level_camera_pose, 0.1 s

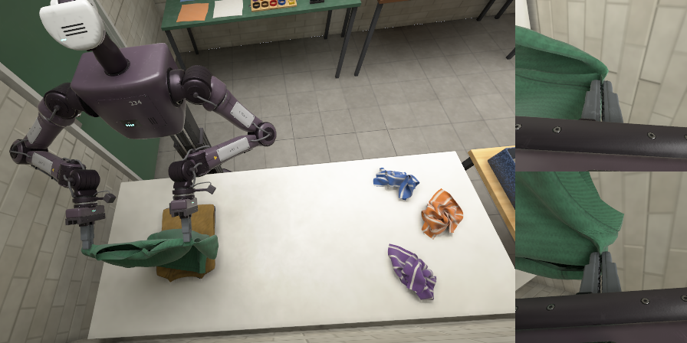R -608 748 140, 4 41 -91, 2 -91 -41, 2. L -284 747 157, 5 42 -91, 3 -91 -42, 2. Base. Camera 2014, -8 89 45, 100 9 0
R348687285504541409502409459002 L429687289505542409503409458002 B500500500

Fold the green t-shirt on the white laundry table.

R348678280504535406502406465000 L429678284505535406502406465001
